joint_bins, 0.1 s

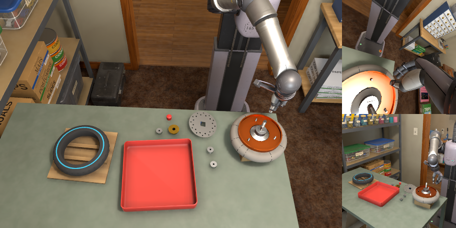R joints 129 -13 18 67 12 -74 -129, 501 34 163, 22 -16 -96, -79 54 -27, 12, tips 13 27 105, 19 52 106, 5 52 105, -9 34 56. Torso joints 830. Base. Camera 1129 -301 984, -58 -3 -81, -5 100 0

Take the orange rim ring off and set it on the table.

128 129 130 130 125 131 129 41 128 128 128 128 128 128 128 128 128 128 128 128 128 128 128 128
